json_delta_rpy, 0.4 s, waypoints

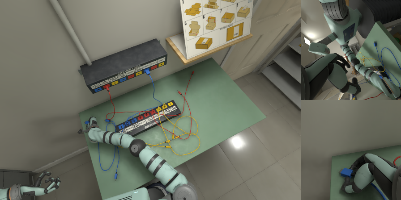R 768 127 811, 43 56 -71, 79 -61 0, 12, tips 14 18 91, 15 48 93, 6 37 62. L 455 252 1075, 56 -66 -50, 77 64 0, 21, tips 13 -16 90, 14 -63 92, 6 -37 63. Base. Camera 247 -141 1806, 43 -18 -88, -43 -90 -3

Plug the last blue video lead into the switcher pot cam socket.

{"right": {"position": {"x": 0.0, "y": -0.6, "z": 0.0}, "rotation": {"roll": 0.1, "pitch": -0.2, "yaw": -0.7}, "grip": 0.00, "thumb": {"thumb_x": 3.4, "thumb_y": 30.6, "thumb_z": -16.0}, "index": {"index_x": 6.0, "index_y": -24.1, "index_z": -21.1}, "middle": {"middle_x": 0.0, "middle_y": 0.0, "middle_z": -3.0}}, "left": {"position": {"x": 0.0, "y": -0.3, "z": 0.0}, "rotation": {"roll": 0.2, "pitch": 0.0, "yaw": 0.0}, "thumb": {"thumb_x": 0.1, "thumb_y": 0.1, "thumb_z": 0.0}, "index": {"index_x": -0.3, "index_y": 0.3, "index_z": -0.5}, "middle": {"middle_x": 0.0, "middle_y": 0.0, "middle_z": 0.1}}}
